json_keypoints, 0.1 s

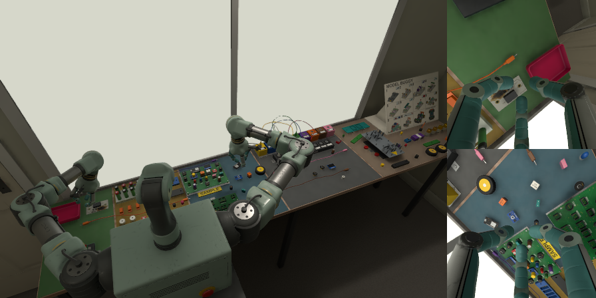R 478 -405 199, 6 -16 -99, -35 92 -17, 26, tips 0 -21 147, 18 10 146, -18 11 146. L 566 329 134, -2 45 -89, -4 89 45, 27, tips 0 21 146, 18 -11 147, -19 -11 147. Base. Camera -346 -22 1099, 70 -25 -67, -35 -94 -2
{"right": {"points": [470.4, -386.2, 317.5, 485.9, -426.1, 203.0, 469.6, -383.7, 195.3], "thumb": [0.0, -20.9, 146.6], "index": [18.4, 10.5, 146.4], "middle": [-18.2, 10.5, 146.4]}, "left": {"points": [569.2, 274.7, 240.8, 565.2, 349.6, 144.4, 567.2, 308.1, 123.2], "thumb": [0.0, 21.1, 146.4], "index": [18.4, -10.8, 146.6], "middle": [-18.8, -10.6, 146.5]}, "base": [0.0, 0.0, 0.000]}

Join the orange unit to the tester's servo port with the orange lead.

{"right": {"points": [470.4, -386.4, 317.4, 485.9, -426.3, 202.9, 469.7, -384.0, 195.2], "thumb": [0.0, -21.2, 147.0], "index": [18.3, 10.4, 146.4], "middle": [-18.1, 10.5, 146.4]}, "left": {"points": [556.1, 268.0, 184.0, 550.3, 349.3, 92.9, 553.0, 309.1, 68.9], "thumb": [0.0, 21.4, 146.8], "index": [18.9, -10.5, 146.5], "middle": [-18.6, -10.5, 146.4]}}
